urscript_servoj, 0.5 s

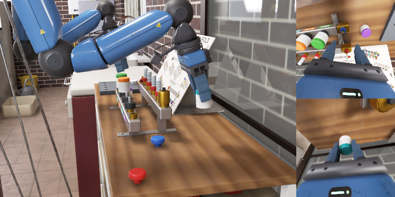R joints 6 11 105 2 -99 -6, 549 -263 1039, 29 -1 -96, 1 100 0, 39. L joints 1 -12 132 6 -107 -20, 388 200 1048, 24 -10 -97, 35 94 -1, 58. Torso joints 834. Base. Camera 245 -1114 1261, 17 95 -25, 98 -19 -2
servoj([0.1129, 0.1851, 1.8350, 0.0278, -1.7231, -0.1000]) # right
rq_move(150) # right
servoj([0.0251, -0.2065, 2.3069, 0.1087, -1.8595, -0.3428]) # left
rq_move(99) # left
set_torso([0.834])
set_base([0.000, 0.000, 0.0000])

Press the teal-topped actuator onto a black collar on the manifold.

servoj([-0.1113, 0.0778, 2.1528, -0.0389, -1.9093, 0.0920]) # right
rq_move(176) # right
servoj([0.2178, -0.2019, 2.0931, 0.0636, -1.6380, -0.2465]) # left
set_base([0.000, 0.000, 0.0002])
